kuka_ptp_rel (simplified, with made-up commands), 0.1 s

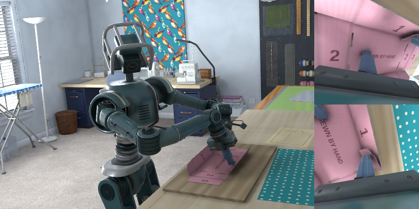R joints 77 30 -78 97 -111 80 -23, 523 -68 56, 29 18 -94, 96 -6 28, 0. L joints 61 36 -66 106 -108 77 64, 463 61 28, 15 -40 -91, -1 -92 40, 0. Torso joints 484. Base. Camera 993 -1512 639, -47 86 -21, 88 47 -8

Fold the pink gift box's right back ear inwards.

R: PTP_REL {A1 0.60, A2 1.03, A3 0.77, A4 2.14, A5 1.45, A6 1.28, A7 0.73}
R: GRIP(0.3)
L: PTP_REL {A1 0.01, A2 -0.03, A3 0.00, A4 -0.05, A5 0.01, A6 0.01, A7 -0.03}
L: GRIP(0.4)
